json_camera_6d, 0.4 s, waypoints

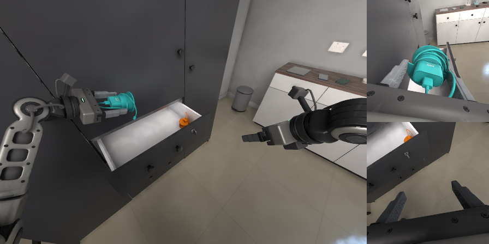R 244 39 409, -20 19 96, 94 -22 25, 94. L -241 -70 472, 65 -20 74, 59 74 -32, 78. Base. Head 6 42. Camera 624, 0 -74 -67
{"right": {"position": [0.244, 0.039, 0.409], "rotation": [-0.259, -0.956, 0.138, 0.944, -0.220, 0.246], "gripper": 0.094}, "left": {"position": [-0.241, -0.070, 0.472], "rotation": [0.483, -0.641, -0.596, 0.591, 0.741, -0.318], "gripper": 0.078}, "base": [0.000, 0.000, 0.000], "head": [0.098, 0.733]}

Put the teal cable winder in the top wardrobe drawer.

{"right": {"position": [0.243, 0.040, 0.410], "rotation": [-0.259, -0.956, 0.140, 0.945, -0.221, 0.243], "gripper": 0.094}, "left": {"position": [-0.241, -0.051, 0.487], "rotation": [0.444, -0.759, -0.476, 0.627, 0.643, -0.440], "gripper": 0.068}, "base": [0.000, 0.000, 0.000], "head": [0.097, 0.733]}
